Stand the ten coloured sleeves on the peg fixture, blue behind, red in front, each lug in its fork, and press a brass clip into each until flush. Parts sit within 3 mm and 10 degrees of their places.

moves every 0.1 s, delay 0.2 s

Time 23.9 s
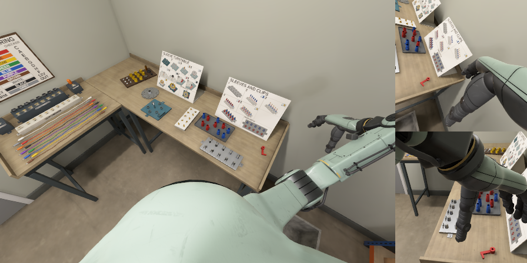C553 R641640346500600500494500600115t519487648i527625649m505626650r484626645e577617282 E496554

hold
E508501
E527504
E556508
E587512
E615516
E637520
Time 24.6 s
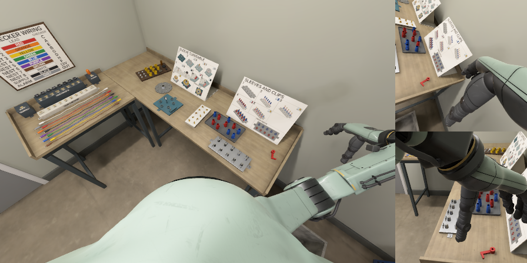C554 R656640325500600500508500600115t519487648i527625649m505626650r484626645e583617271 E504555

E651522
E656523
E651522
E637519
E615516
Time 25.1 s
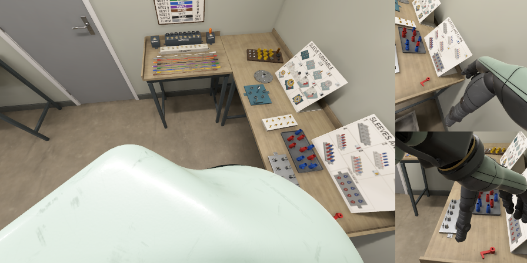C561 R675638193500600500575500566115t519487648i527625649m505626650r484626645e586615204 E549562

E587512
E554508
hold
hold
hold
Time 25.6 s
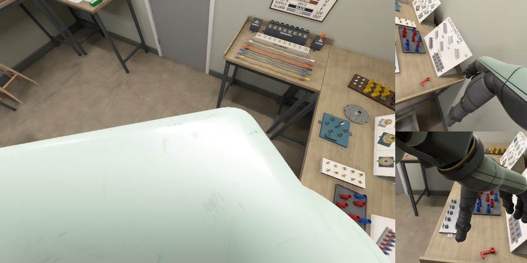C565 R630637111500600500598500519115t519487648i527625649m505626650r484626645e559614167 E579566

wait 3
E499500
E490498
E470495
E441491
E412487
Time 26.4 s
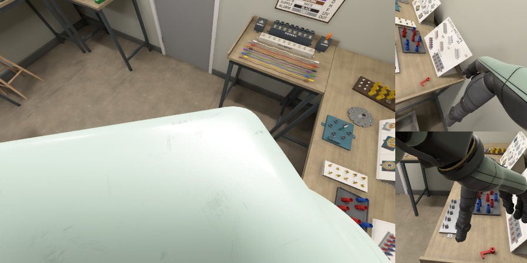C565 R630637112500600500598500519115t519487648i527625649m505626650r484626645e559614167 E579566

E384484
E363481
E347478
E339477
E338477
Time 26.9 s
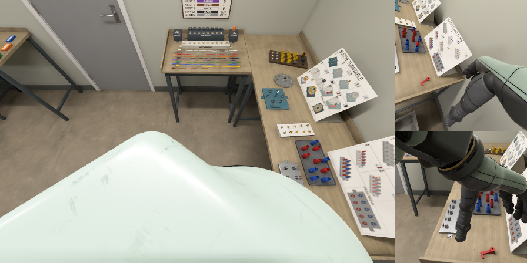C560 R677638198500600500573500568115t519487648i527625649m505626650r484626645e587615207 E547561

E346478
E360480
E381483
E409486
E440491
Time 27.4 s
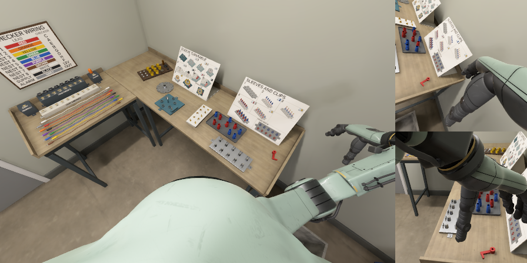C553 R645640340500600500498500600115t519487648i527625649m505626650r484626645e579617279 E498554

hold
hold
hold
hold
hold
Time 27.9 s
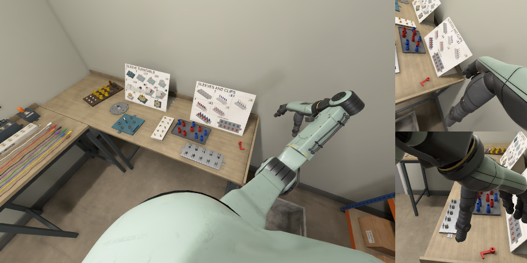C551 R611641374500600500471500596115t519487648i527625649m505626650r484626645e564618298 E483552

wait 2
Rm500499500
Ri497500500m500482499r500490501
Ri495500500m500452485r500456495
Ri493500499m502436458r502427464
Rm503449445r503438441
Rm503476458r503470447
Rr501494472
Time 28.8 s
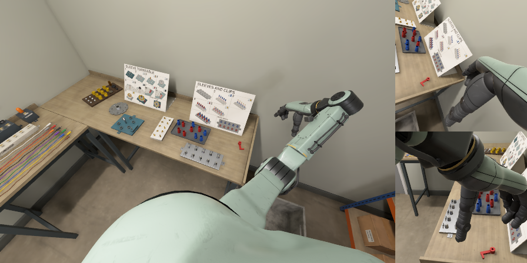C551 R611641375500600500471500596094t519487648i522623649m505576633r484578638e563618298 E483552

Rm500499494r500500489
Rr500500494
R500499500t500503501i500497500
R500497500t500507501i500494500
R500496500t500510501i500492500
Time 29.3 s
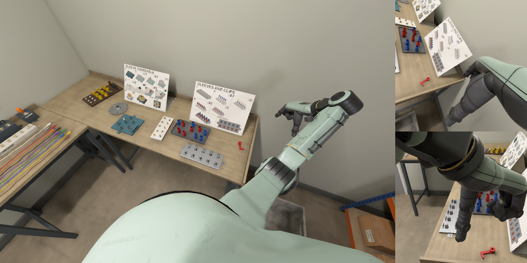C551 R611641375500600500471500596080t520487647i520621650m508553590r486548581e563618298 E483552

Rt500510500i500494499
Rt500510500i500493499
Rt500510500i500492500
Rt500511500i500490500
Rt500511500i500489500
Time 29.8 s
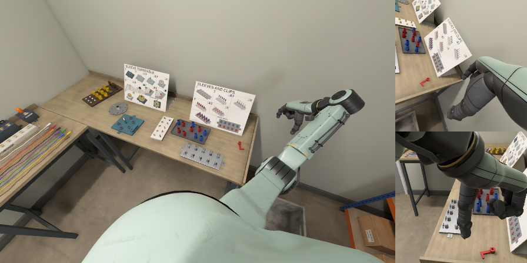C551 R611640375500600500471500596061t520500649i520609650m508553590r487548580e564617298 E483552

Rt500511500i500489500
Rt500510500i500489500
Rt500510500i500489500 B497500500
Rt500509500i500489500 B488500500
Rt500510500i500495500 B474500500
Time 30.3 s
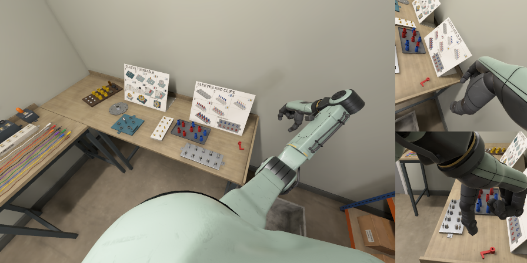C551 R611640375500600500471500596037t520517649i520593650m508553590r487548580e564617298 E483552

Rt500510500i500495500 B464500500
Rt500503499i500493499m500500499r500500499 B462500500
Rt500499500i500498500r500501500 B468500500
Rt500501500i500498500r500501500 B481500500
R497503506t500504499i500496499r500500501 B494500502
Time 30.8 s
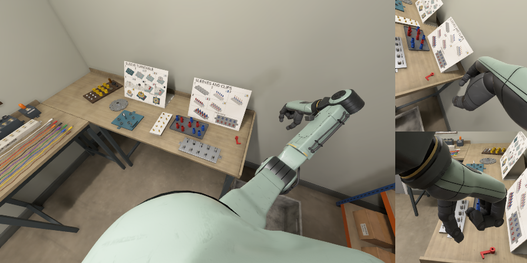C551 R611639375500600500471500596017t520530649i520581650m508552590r487548580e563617299 E483552

Rt501517496i502483495m500500497r500500497 B501500508
Rt500501500i500501500m500500501r500499500 B501500517
Rt500503500i500498500m500500501r500500499 B500500526
R500498497t499494502i498510502m500500502r500500502 B500500534
R499498499i499505501r500500501 B500500542
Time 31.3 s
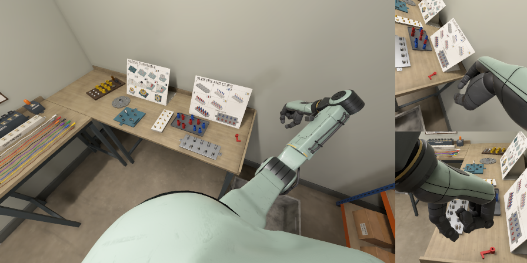C551 R611640374500600500471500596003t520539646i522570647m508552588r487549578e564617297 E483552

Rt500497501 B500500549
R498501503 B500500554
B500500559
B500500562
B500500564
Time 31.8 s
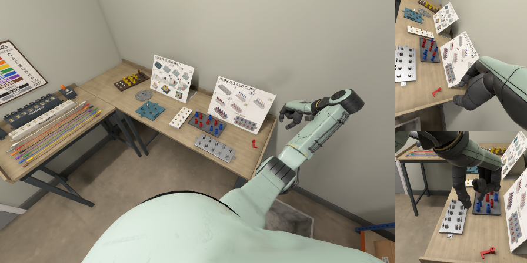C551 R611640375500600500471500596014t519533649i520579650m508552590r487548580e562617299 E483552

R499500500 B500500564
B500500564
B500500562
B500500559
B500500555
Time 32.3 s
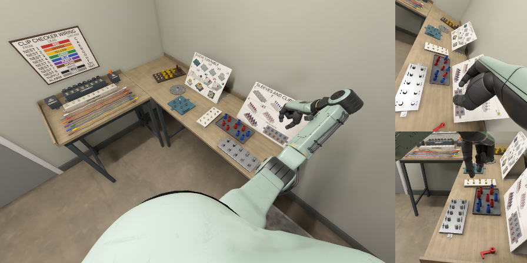C551 R610640375500600500471500596014t519533649i520579650m508552590r487548580e561617299 E483552

B500500550
B500500543
R501500500 B500500535
R501500499 B500500528
B500500519
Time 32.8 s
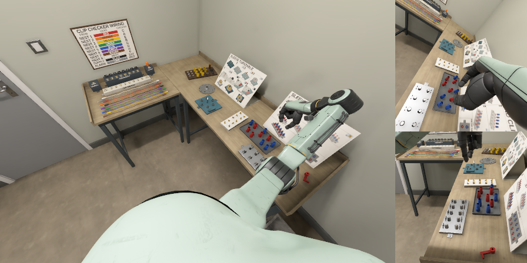C551 R611640375500600500471500596014t519533649i520579650m508552590r487548580e563617298 E483552

R501499499 B500500510
R502500499 B502500503
R501500499 B506500500
B511500499
B517500499
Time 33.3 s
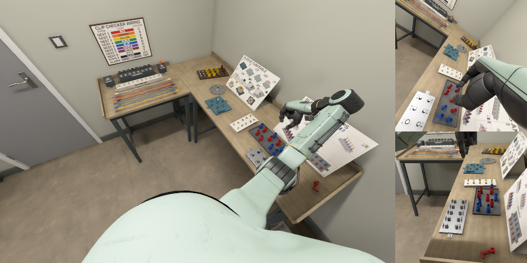C551 R611640375500600500471500596014t519533649i520579650m508552590r487548580e564617298 E483552

B523500499
B529500500
B535500500
B540500500
B544500500
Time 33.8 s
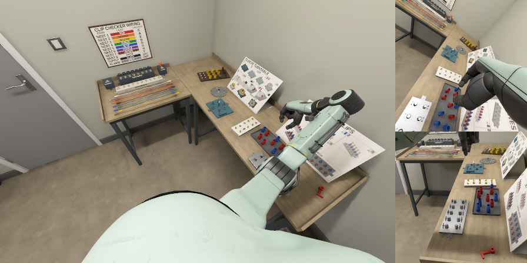C551 R611640375500600500471500596014t519533649i520579650m508552590r487548580e564617298 E483552

B548500500
B552500499
B556500499
B558500500
B561500500
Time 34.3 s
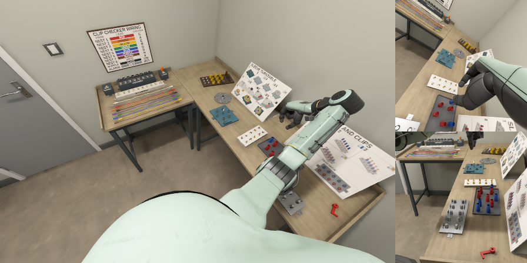C551 R611640375500600500471500596014t519533649i520579650m508552590r487548580e564617298 E483552

B563500500
B564500500
B564500500
B564500500
B563500500
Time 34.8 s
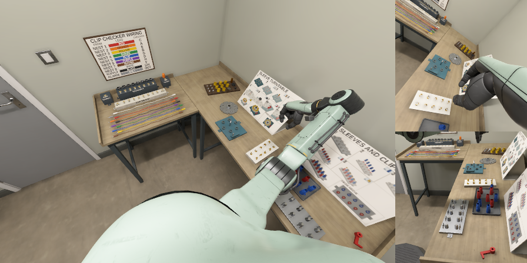C551 R611640375500600500471500596014t519533649i520579650m508552590r487548580e564617298 E483552

B562500500
B561500500
B560500500
B557500500
B553500499
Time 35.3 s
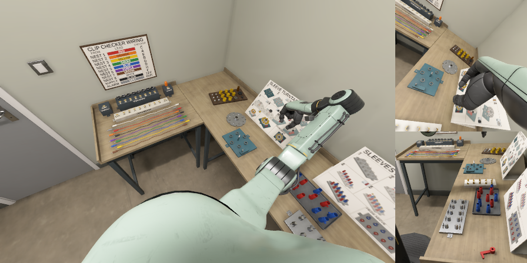C551 R611640375500600500471500596014t519533649i520579650m508552590r487548580e563617301 E483552

B549500499
B545500500
B540500500
B536500500
B531500500
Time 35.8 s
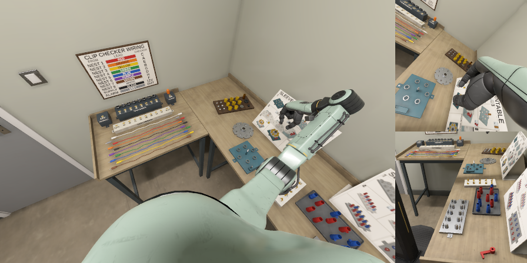C551 R611640374500600500471500596014t519533649i520579650m508552590r487548580e564617298 E483552

B525500500
B519500500
B513500500
B507500500
B502500499
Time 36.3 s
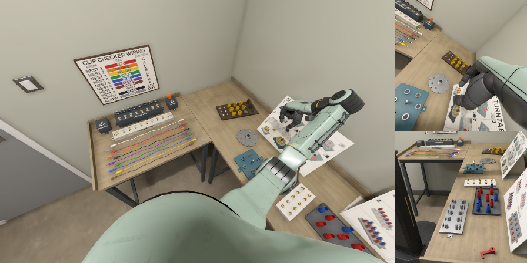C551 R611640374500600500471500596014t519533649i520579650m508552590r487548580e564617297 E483552

B500500496
B500500491
B500500485
B500500479
R501500500 B500500474
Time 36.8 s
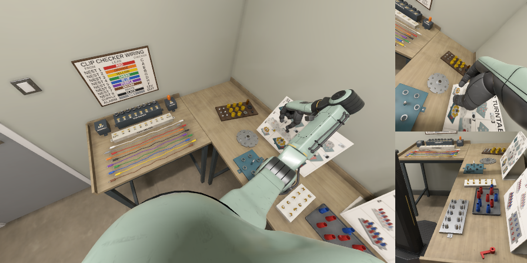C551 R611640375500600500471500596014t519533649i520579650m508552590r487548580e564617298 E483552

B500500469
B500500465
R500500499 B500500460
R500500499 B500500456
B500500452
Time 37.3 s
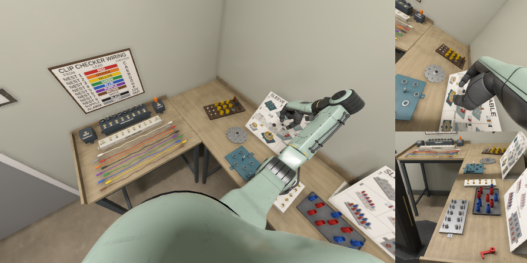C551 R611640375500600500471500596014t519533649i520579650m508552590r487548580e564617298 E483552

B500500449
B500500445
B500500442
B500500439
B500500436
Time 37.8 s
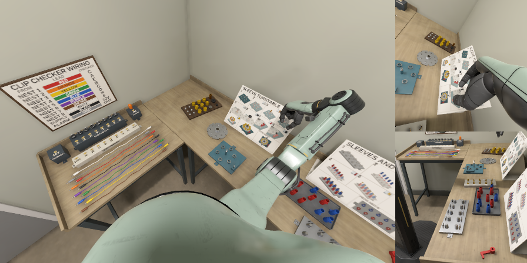C551 R611640374500600500471500596014t519533649i520579650m508552590r487548580e564617298 E483552

R501499499 B500500435
B500500433
B500500431
B500500431
B500500431
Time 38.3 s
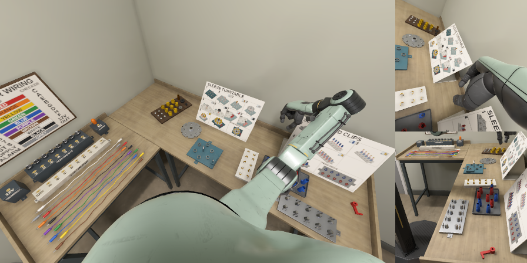C551 R612640374500600500471500596014t519533649i520579650m508552590r487548580e564617298 E483552

B500500431
B500500431
B500500432
B500500433
B500500435
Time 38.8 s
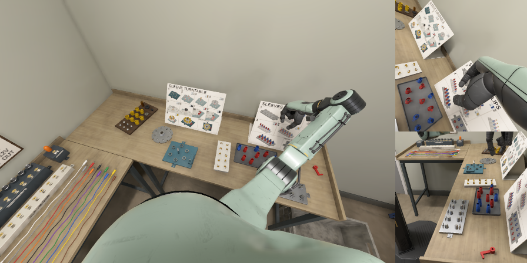C551 R612640374500600500471500596014t519533649i520579650m508552590r487548580e566617296 E483552

R499500500 B500499437
B500499439
B500499442
B500499445
B500499448
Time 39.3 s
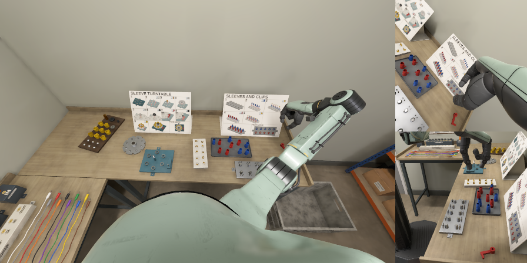C551 R611640374500600500471500596014t519533649i520579650m508552590r487548580e565617296 E483552

B500499452
B500499457
B500499461
R499500501 B500499465
B500499470
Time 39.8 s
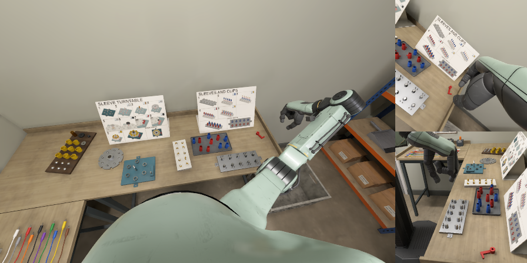C551 R611640374500600500471500596014t519533649i520579650m508552590r487548580e564617298 E483552

B500499475
R499500500 B499499480
B499499485
R498499500 B500499490
hold
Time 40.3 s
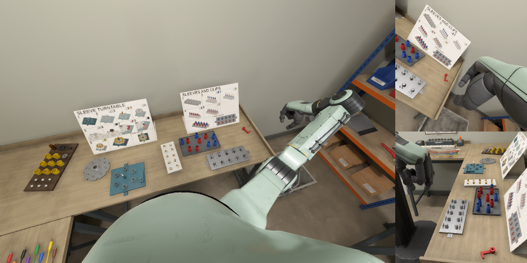C551 R611640374500600500471500596014t519533649i520579650m508552590r487548580e564617298 E483552

hold
hold
R500500500
hold
hold
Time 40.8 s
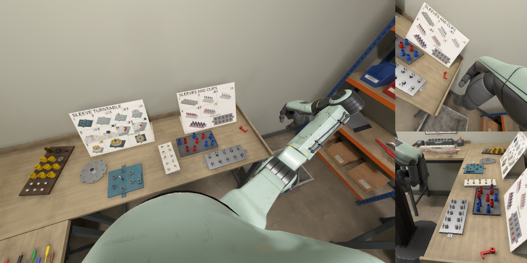C551 R611640374500600500471500596014t519533649i520579650m508552590r487548580e564617298 E483552

R492505502499501500500 B500500500
R483512506498502501500
R471519509497504501500
R462525511496505500500
R453531513496507500500
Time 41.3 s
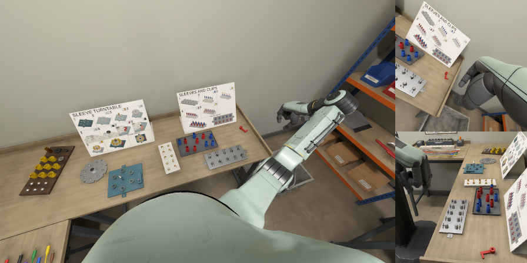C551 R607642376499600498472501596014t519533649i520579650m508552590r487548580e561620299 E483552

R447534514496508500500
R445535513497508499500
R444534512498508498500
R443534511499508497500
R443534509499508496500
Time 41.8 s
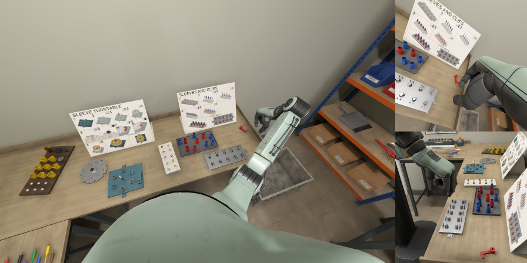C551 R582659382499600491486508599014t519533649i520579650m508552590r487548580e542636298 E483552

R442533507500508496500
R442533506501507495500
R441532505502505493500
R441531503504503492500
R446528501505501492500
